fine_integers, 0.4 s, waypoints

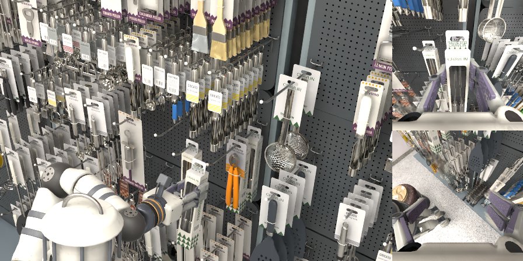R 330 -244 1130, 37 58 -73, 75 -65 -14, 120. L 455 72 1196, 98 7 -17, 7 -100 0, 42. Camera -358 -612 2050, 64 54 -54, 66 -75 3
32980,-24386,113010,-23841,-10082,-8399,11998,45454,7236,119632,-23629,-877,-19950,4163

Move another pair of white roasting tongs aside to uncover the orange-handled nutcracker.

32965,-24344,112999,-23852,-10084,-8401,12000,44811,17020,118097,-23650,-919,-19918,3876
